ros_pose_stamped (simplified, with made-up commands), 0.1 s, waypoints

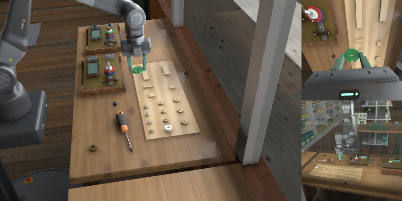R 576 35 122, 0 0 -100, 100 -1 0, 46. Base. Camera 480 -1080 815, 10 79 -61, 99 -16 -4
pose: {position: {x: 0.5758, y: 0.0350, z: 0.1219}, orientation: {x: 0.710, y: 0.705, z: 0.001, w: 0.001}}
gripper: {position: 0.0464}
base: {forward: 0.0000, left: 0.0000, turn_left: 0.000}

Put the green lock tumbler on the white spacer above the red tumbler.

pose: {position: {x: 0.5258, y: 0.0920, z: 0.1207}, orientation: {x: 0.704, y: 0.710, z: 0.002, w: -0.001}}
gripper: {position: 0.0407}
base: {forward: 0.0000, left: -0.0002, turn_left: 0.000}
